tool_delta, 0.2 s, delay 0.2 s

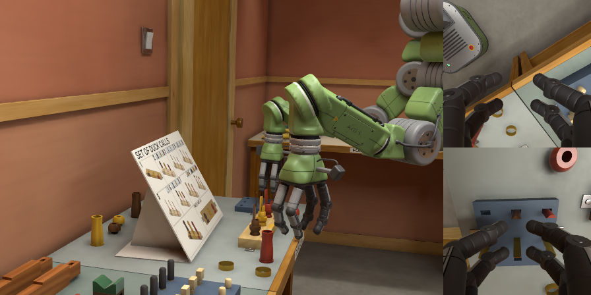R 166 405 1775, -5 100 0, -27 -1 -96, 21, tips 19 -18 147, 18 19 147, -18 19 146, -18 -18 146. L 164 318 1045, 0 100 0, -77 0 -64, 36, tips 18 26 146, 18 -26 147, -18 -26 147, -18 26 147. Base. Camera 1301, 0 15 99, 100 -3 0

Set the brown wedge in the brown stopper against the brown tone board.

R500499505501499500501t500500500i500500500m500500500r500500500 L500500500500500500499t500500500i500500500m500500500r500500500 B500500500
